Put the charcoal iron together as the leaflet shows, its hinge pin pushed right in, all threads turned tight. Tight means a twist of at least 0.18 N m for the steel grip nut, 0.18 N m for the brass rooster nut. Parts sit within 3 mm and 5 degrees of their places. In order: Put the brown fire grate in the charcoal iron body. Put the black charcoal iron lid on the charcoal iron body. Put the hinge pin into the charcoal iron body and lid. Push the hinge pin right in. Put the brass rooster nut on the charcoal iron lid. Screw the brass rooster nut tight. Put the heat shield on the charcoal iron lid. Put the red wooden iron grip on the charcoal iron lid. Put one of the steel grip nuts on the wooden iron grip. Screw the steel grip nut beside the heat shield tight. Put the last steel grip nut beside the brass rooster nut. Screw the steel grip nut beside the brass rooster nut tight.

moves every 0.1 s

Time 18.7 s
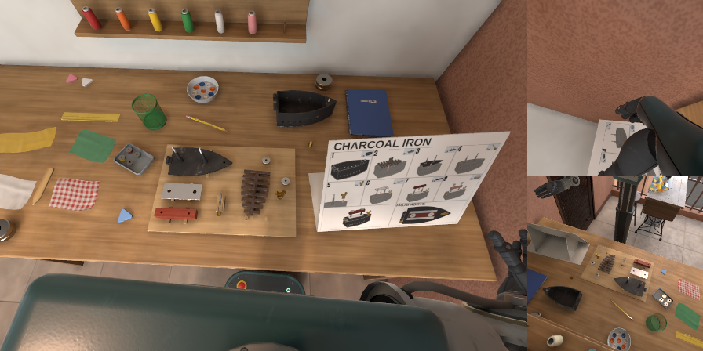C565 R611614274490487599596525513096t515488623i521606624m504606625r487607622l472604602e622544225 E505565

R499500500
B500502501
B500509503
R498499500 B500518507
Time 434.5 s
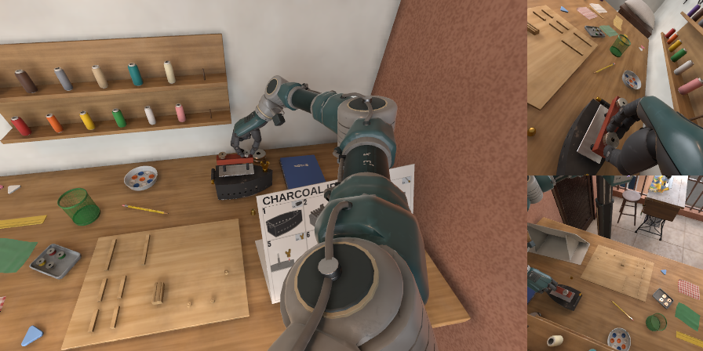C545 R483632412499600499400499498016t515532623i524564625m505564624r490541558l479540552e542566345 E440545

R501499497500531499500r500501499l500501499
R501500497500531499500
R501500498501531500500
R501500498501530500500r499501499l500501499
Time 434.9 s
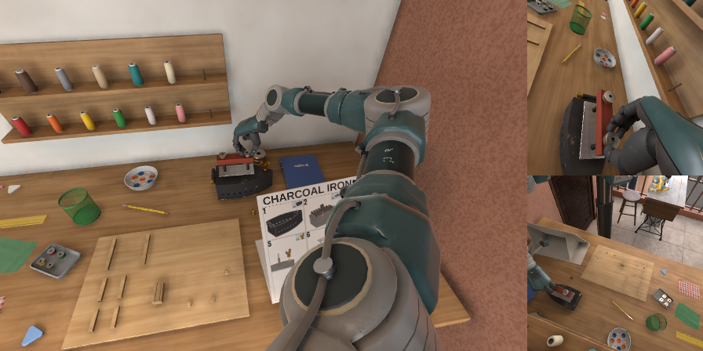C545 R483632412499600500408499540016t514533623i524564625m505564624r490542557l478541551e553560342 E440545

R501500498500531500500
R501500498500531499500
R501499498500531499500
R501500498500531499500
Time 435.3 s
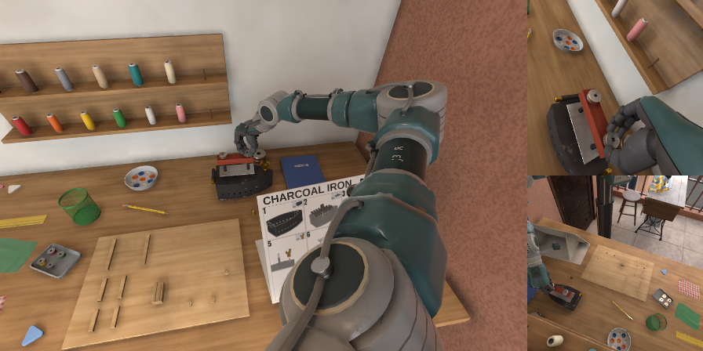C545 R483632411499600500433500574016t514533623i524564625m505564624r490542556l478542551e557557340 E440545

R502499499500532500500
R502499499500532500500
R502499499500531500500
R502499499501531499500
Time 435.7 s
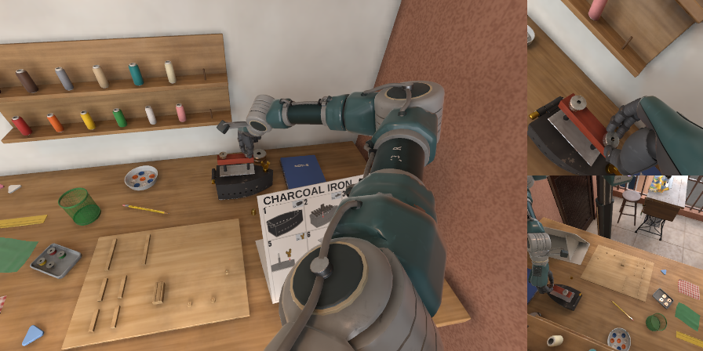C545 R483632411498600499469500595016t515533623i524564625m505564624r490542556l478542551e556557340 E440545

R502498499501531499500
R502498499501531499500
R502498499500530500500
R502498499500530500500
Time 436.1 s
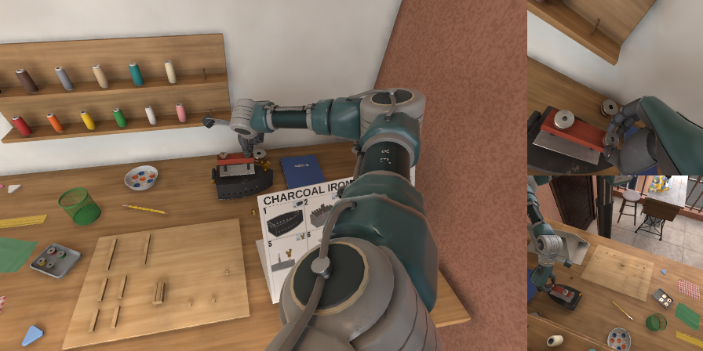C545 R483633411498600500510500599016t515533623i524564625m505564624r490542556l478542551e552561342 E440545

R502498499500531500500e478512509
R502498499500531499500
R502497499499531499500
R503498499499531499500
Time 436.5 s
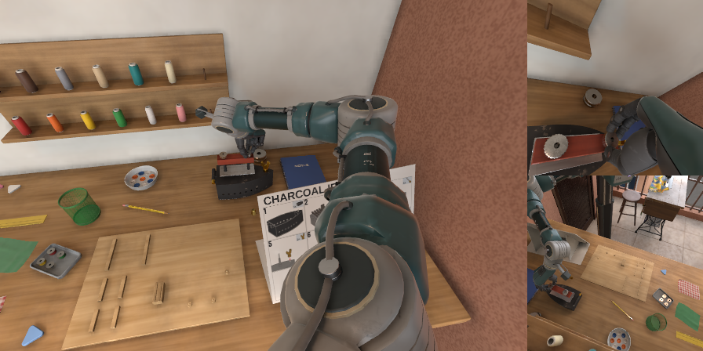C545 R483633411498600500550501587016t513532623i524564625m505563624r490542556l478542551e543566345 E440545

R503498499500531500500
R502497498500529500500i497485495r500501500
R501497499500519500500m501493497
hold
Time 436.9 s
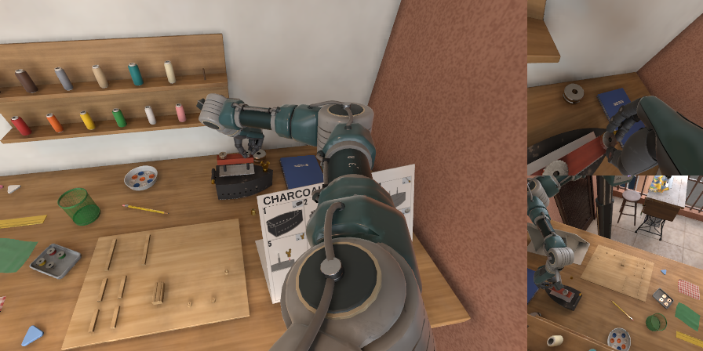C545 R484633411498600500574501567014t511532623i524564625m505560623r490543556l478542551e535570347 E440545

Rt509527490i497484495
hold
hold
R500498500499507500500t510525490i497485494m500495498
R500498499499513500500t510524491i497486495m500496499
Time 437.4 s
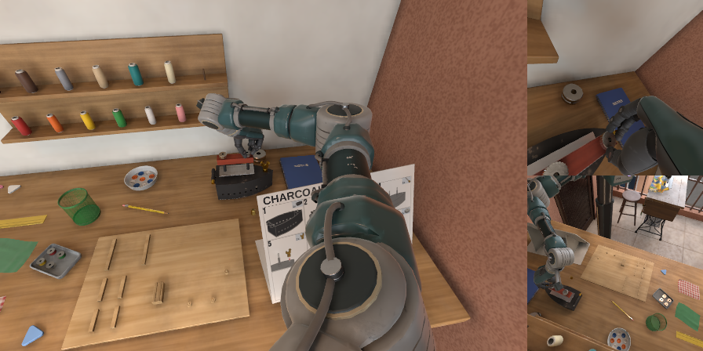C545 R483633411499600500577501564014t510532623i525563625m506560623r490543556l478542551e533571348 E440545

R500498499499511500500t510522492i497487495m500497499
Rt511521492
R500498499500501501500t512520493m500497499
Rt513520493i496488496
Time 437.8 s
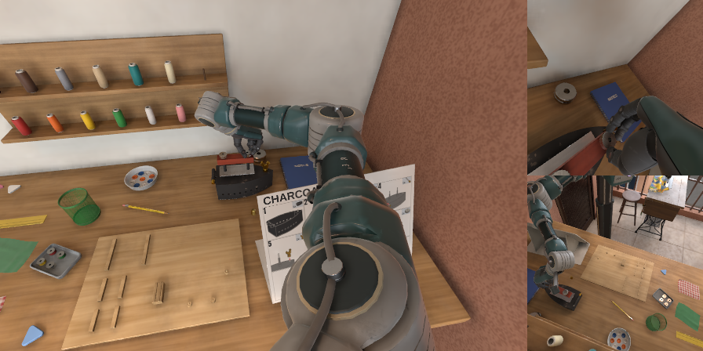C545 R484633411499600500583501556015t510532623i525564625m506560624r490543556l478542551e531572348 E440545

hold
Rt506511497i499493498m500499499
Rt499500500i501500500m500501500
Rt499499500i501501500m500502501
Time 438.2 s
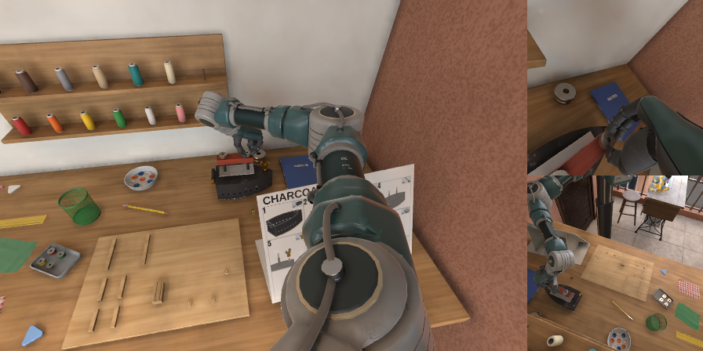C545 R484633411499600500583501556016t511531624i524564625m506559623r490543556l478542551e530572348 E440545

Rt500499500i501502500m500503501
Rt501499499i501502500m500503500
Rt501499500i501503500m500504500
Rt503491500i500508500m500510500r500498503l500499503
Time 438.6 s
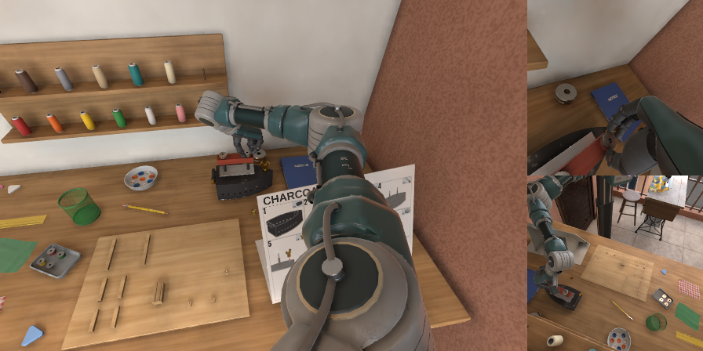C545 R483632411499600500583501556021t509529623i525566625m506563624r490543556l478542551e530572348 E440545

Rt505485500i500511500m500513501r500497504
Rt504489500i499508500r500498507l501498506
Rl501499503
Rt501500501r500500504
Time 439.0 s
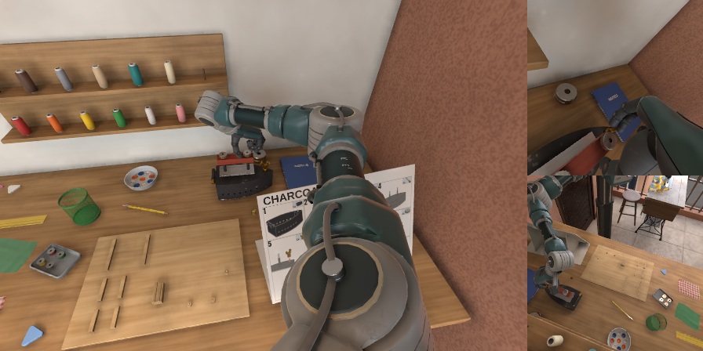C545 R483632411498600500583501556045t514516624i524577625m506576625r490540563l478540556e530572348 E440545

Rl500500502
Rr500500502
Rr500500502
Rl500500502
hold
R500497499l501500501
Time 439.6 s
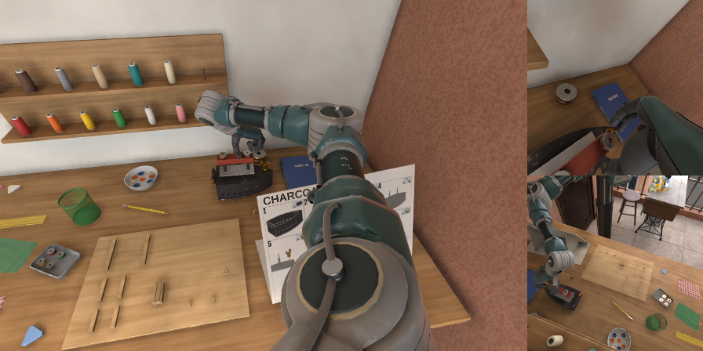C545 R483632411498600500583501556045t515517625i524577625m506576625r490540566l478539559e530572348 E440545

R500493499
R500486498
R501478498
R500472494500497500500e505489501
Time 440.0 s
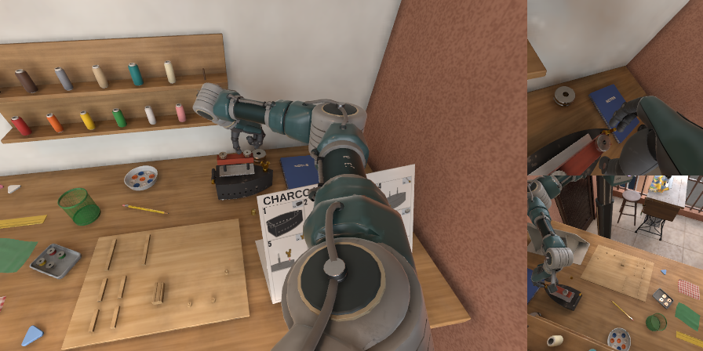C545 R483626411498600500583501556045t515517625i524577625m506576625r490540566l479540559e531570348 E440545

R499469487500493500500
R498473479500488500500
R498481474500485500500
R498487471500483500500
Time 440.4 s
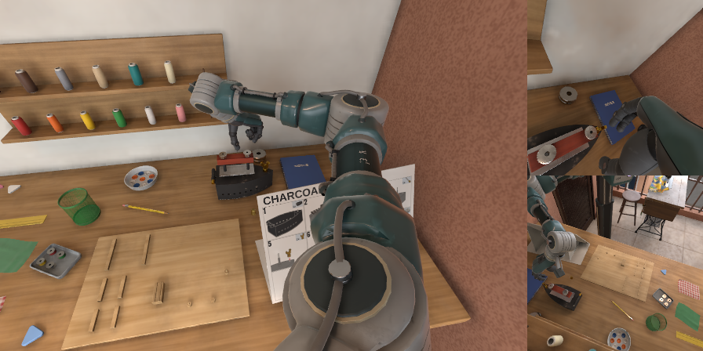C545 R482617404499600500574501568045t515517625i524577625m506576625r490540566l479540559e538565347 E440545

R497490470500482500500
R497490470500482500500
R497489469499482500500
R497489471499483500500
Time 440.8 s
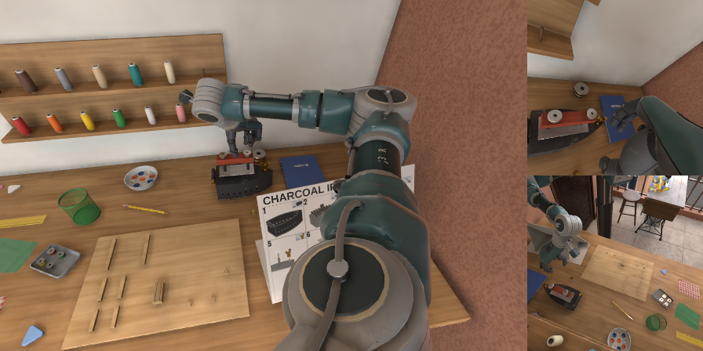C545 R481613391499600500552501586045t515517625i524577625m506576625r490540566l479540559e547561344 E440545

R498490474500485500500
R498493478500488500500
R498494482500490500500
R499496488499493500500
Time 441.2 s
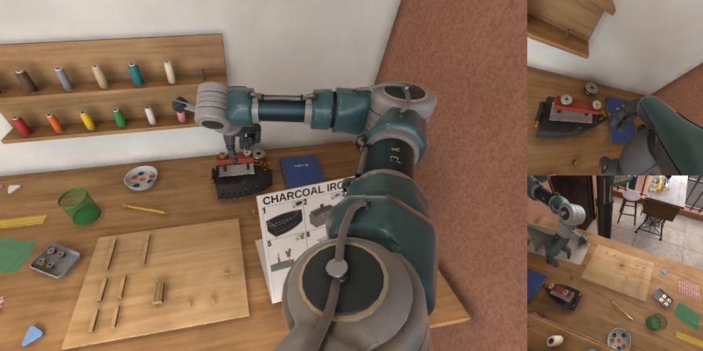C545 R480610384499600500538500592045t515517625i524577625m506576625r490540566l479540559e552558342 E440545

hold
hold
hold
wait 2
R500498499
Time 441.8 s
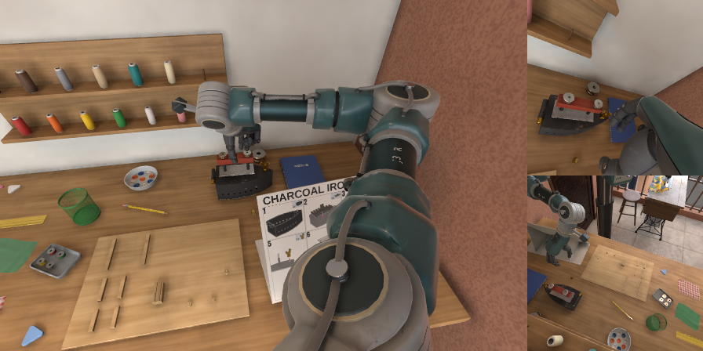C545 R480610383499600499535501593045t515517625i524577625m506576625r490540566l479540559e553558342 E440545

hold
hold
hold
hold
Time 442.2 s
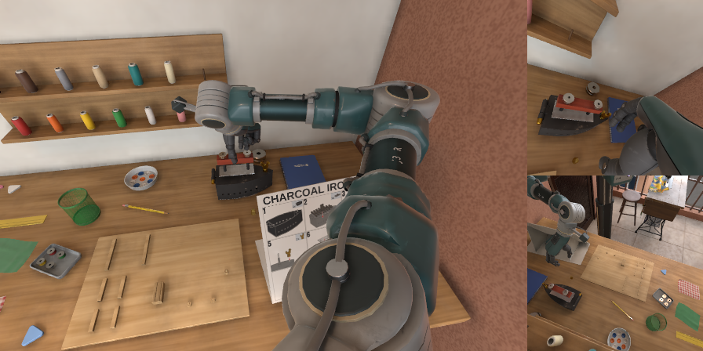C545 R480610383499600499536501593045t515517625i524577625m506576625r490540566l479540559e553558342 E440545

hold
hold
hold
hold
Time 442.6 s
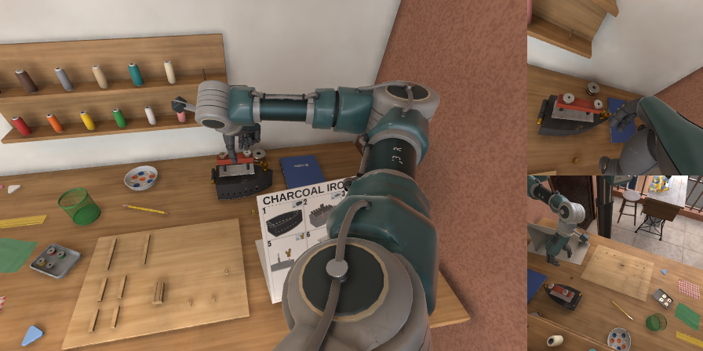C545 R480610383499600499536501593045t515517625i524577625m506576625r490540566l479540559e553558342 E440545

done
